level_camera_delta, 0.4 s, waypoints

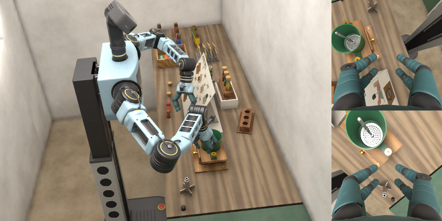R 85 1187 1296, 13 98 16, 76 0 -64, 36, tips 18 -26 131, 19 26 131, -19 26 131, -19 -26 131. L -1 1163 1552, -13 88 -45, -96 0 28, 41, tips 18 29 131, 19 -29 131, -19 -29 131, -19 29 131. Base. Camera 2175, -5 60 80, 100 8 0

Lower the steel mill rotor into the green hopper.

R500500500500500500499t500500500i500500500m500500500r500501500 L501500500500500500501t500500500i500500500m500502499r500500500 B465470500
